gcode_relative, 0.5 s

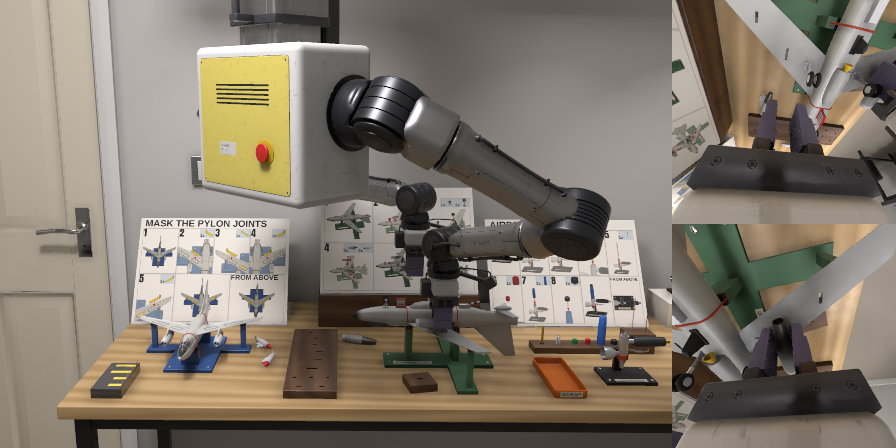R 325 -145 132, 0 0 -100, -71 -71 0, 21. L 400 -5 204, 0 0 -100, -70 -71 0, 19. Base. Camera -791 -967 643, 68 70 -21, 72 -69 0

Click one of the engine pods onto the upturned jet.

T1 G91 G1 X-0.8 Y-0.3 Z-9.8 A0.0 B0.0 C0.0 S0.3
